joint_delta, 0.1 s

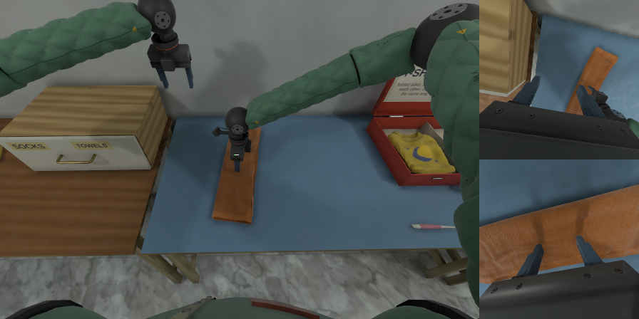R joints 97 22 -124 108 -95 58 4, 661 4 37, 0 0 -100, 99 -13 0, 64. L joints 85 48 -79 109 -98 94 61, 772 203 309, 14 0 -99, 0 -100 0, 72. Torso joints 706. Base. Head 0 50. Camera 142 3 680, 64 0 -77, 0 -100 0

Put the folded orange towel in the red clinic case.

R489497497493489495503500 L497500498501497497500500 T506 B500500500
